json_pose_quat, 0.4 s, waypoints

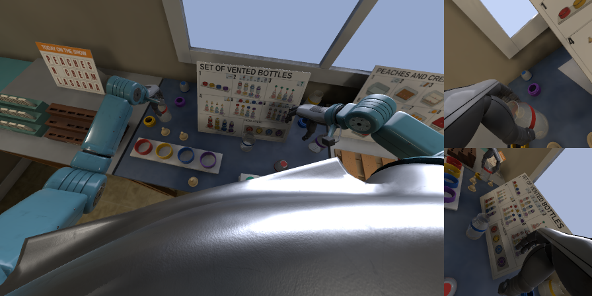R 318 -357 168, 1 -3 -100, 96 27 0, 74, tips 15 2 125, 21 91 126, 4 91 125. L 584 134 126, 1 0 -100, -98 20 -1, 50, tips 16 -10 124, 21 -75 125, 4 -76 125. Base. Camera 96 -16 644, 41 -10 -91, -25 -97 0
{"right": {"position": [0.318, -0.357, 0.168], "rotation": [0.013, 0.605, 0.796, -0.009], "gripper": 0.074, "thumb": [0.015, 0.002, 0.125], "index": [0.021, 0.091, 0.126], "middle": [0.004, 0.091, 0.125]}, "left": {"position": [0.584, 0.134, 0.126], "rotation": [0.002, -0.632, 0.775, -0.002], "gripper": 0.050, "thumb": [0.016, -0.010, 0.124], "index": [0.021, -0.075, 0.125], "middle": [0.004, -0.076, 0.125]}, "base": [0.000, 0.000, 0.000]}

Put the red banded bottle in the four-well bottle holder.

{"right": {"position": [0.369, -0.493, 0.165], "rotation": [0.061, 0.540, 0.839, -0.032], "middle": [0.004, 0.092, 0.125]}, "left": {"position": [0.476, 0.239, 0.141], "rotation": [0.000, -0.632, 0.775, -0.001], "gripper": 0.035, "thumb": [0.017, -0.027, 0.122], "index": [0.021, -0.064, 0.123], "middle": [0.004, -0.070, 0.124]}}
